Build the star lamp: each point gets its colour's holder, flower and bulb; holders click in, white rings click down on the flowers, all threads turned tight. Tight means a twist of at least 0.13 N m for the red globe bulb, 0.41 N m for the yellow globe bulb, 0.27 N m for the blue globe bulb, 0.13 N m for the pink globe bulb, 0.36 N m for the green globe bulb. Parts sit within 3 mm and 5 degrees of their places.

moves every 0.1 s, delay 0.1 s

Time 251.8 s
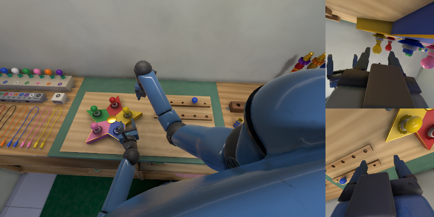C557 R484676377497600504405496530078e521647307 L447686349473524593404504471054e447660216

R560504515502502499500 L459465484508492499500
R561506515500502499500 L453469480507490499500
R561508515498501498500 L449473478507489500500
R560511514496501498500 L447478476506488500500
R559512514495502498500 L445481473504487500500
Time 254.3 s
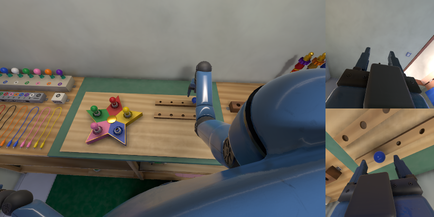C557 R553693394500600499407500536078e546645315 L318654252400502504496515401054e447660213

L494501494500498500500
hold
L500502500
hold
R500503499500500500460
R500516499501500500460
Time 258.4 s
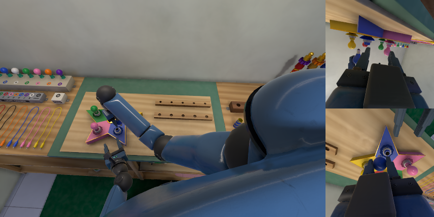C557 R439681340500600500425500434037e501645295 L437694320458530586410500456054e442658195

R489512494500493500500 L522505507499506500500
R496509498500496501500 L511503504
hold
hold
L500501500
hold
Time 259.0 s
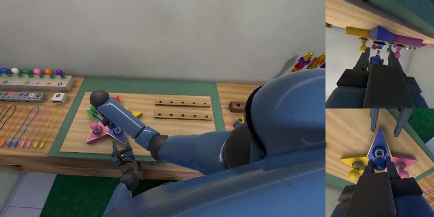C557 R436684339499600500430500429037e500644294 L443695322463531588408500461054e441658197

R500503500
R500505500
R500509500500500499500
R500511500
R500511500
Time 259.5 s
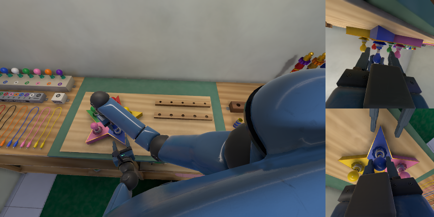C557 R436687339501600500430500429037e500644294 L443695322463531588408500461054e441658197

R500509500501504500500
R500506500501523500500
R500504500500544500500
R500504500500554500500
R500504500500556500500
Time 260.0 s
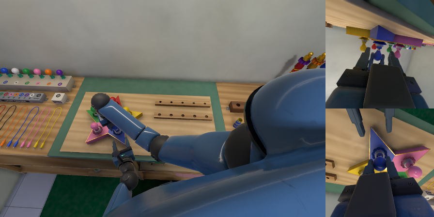C557 R435689339500600500403500476037e500645294 L443695322463531588408500461054e441658197

R500504500500557500500
R501504500500557500500
R501504500500556500500
R500504500500556500500
R500504500500556500500
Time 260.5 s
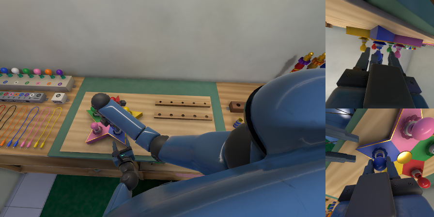C557 R436689339500600500432500574037e500645294 L443695322463531588408500461054e441658197

R501504500500556500500
R501504500500556500500
R501504499500556500500
R500503499500556500500
R500503499499556500500
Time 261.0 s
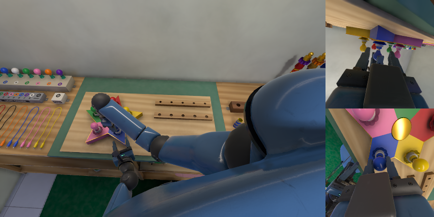C557 R436689339500600500531500595037e500645294 L443695322463531588408500461054e441658197

R500503499499557500500
R500503499500556500500
R500502499500556500500
R500502499499556500500
R500502499499556500500
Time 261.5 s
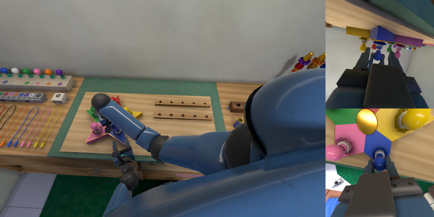C557 R436689339500600500598500518037e500645294 L443695322463531588408500461054e441658197

R500502499500556500500
R500501499500555500500
R500501500500555501500
R500501500500556501500
R500501500500556500500
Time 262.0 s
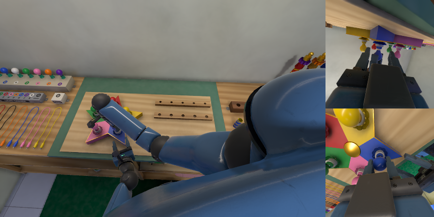C557 R436690339500600500564501423037e500645293 L443695322463531588408500461054e441658197

R500501500500556500500
R500501500500555500500
R500501500500555500500
R500501500500551500500
R500501500500532500500
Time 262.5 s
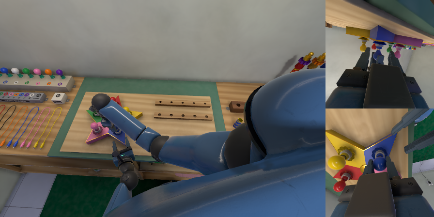C557 R436690339500600500466500406037e500645294 L443695322463531588408500461054e441658197

R500500500500511500500
R500500500500502500500
hold
R500500500500500500510
hold
hold
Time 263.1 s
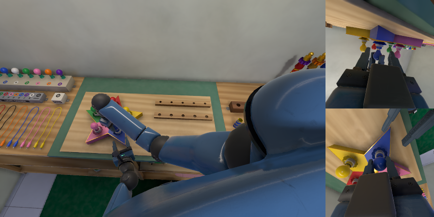C557 R436690339500600500457500410037e500645293 L443695322463531588408500461054e441658197

hold
R500501500
hold
R500501500500496500500
R500500500500477500500
R500499499500456500500
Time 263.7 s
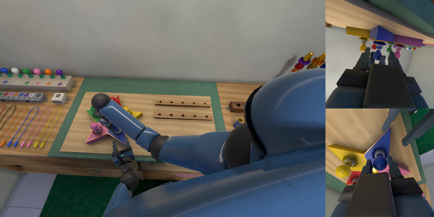C557 R436689339500600500464500407047e500645294 L443695322463531588408500461054e441658197

R500499499500446500500
R500500500500444500500
R500501500500445500500
R500501500500445500500
R500501500500445500500
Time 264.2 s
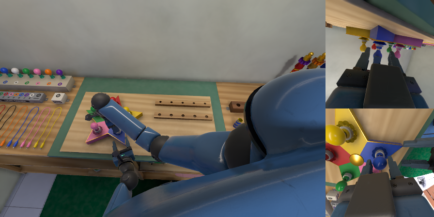C557 R436689339500600500561500420047e500645294 L443695322463531588408500461054e441658197

R500501500500445500500
R500501500500445500500
R500501500500444500500
R500501500500444500500
R500501500500445500500
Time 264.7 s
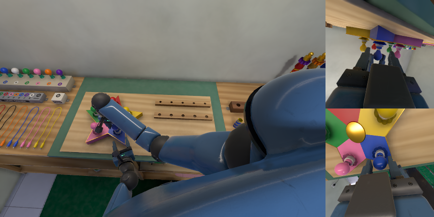C557 R436689339499600500599501515047e500645294 L443695322463531588408500461054e441658197

R500501500500445500500
R500501500500445500500
R501501500500445500500
R501500500500445500500
R500501500500445500500
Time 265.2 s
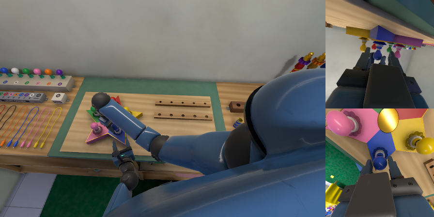C557 R436689339500600499536501593047e500645294 L443695322463531588408500461054e441658197

R500501500501444500500
R500501500501444500500
R500501499500445500500
R500501500500445500500
R500501500500445500500
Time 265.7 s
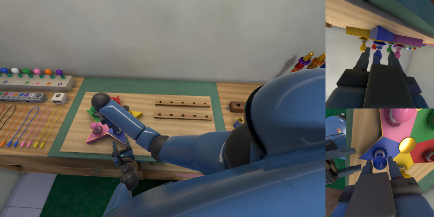C557 R436689339500600500436500577047e500645294 L443695322463531588408500461054e441658197

R500501500500445500500
R500501500500444500500
R500501500500444500500
R500501500500445500500
R500501500500445500500
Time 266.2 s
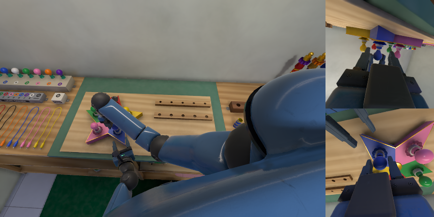C557 R436689339500600500402500481047e500645294 L443695322463531588408500461054e441658197

R500501500500448500500
R500501500500468500500
hold
hold
R500501500500500501500
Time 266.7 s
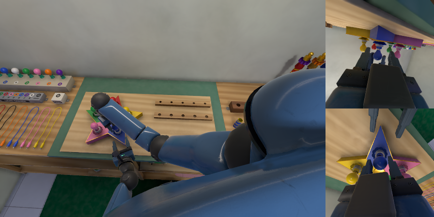C557 R436689339501600500430500429047e500645294 L443695322463531588408500461054e441658197

hold
hold
R500500500500500500481
hold
hold
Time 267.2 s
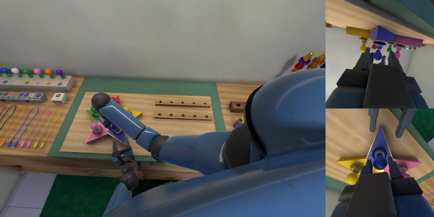C557 R436689339500600500430500429047e500645294 L443695322463531588408500461054e441658197

hold
hold
hold
R500501500500504500500
R500501500500524500500
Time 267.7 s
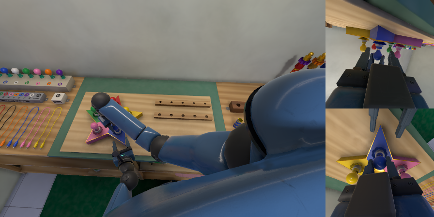C557 R436689339500600500429500429037e500645294 L443695322463531588408500461054e441658197

R500502500500545500500
R500502499500553500500
R500502499500555500500
R500502500500556500500
R500502500500555500500
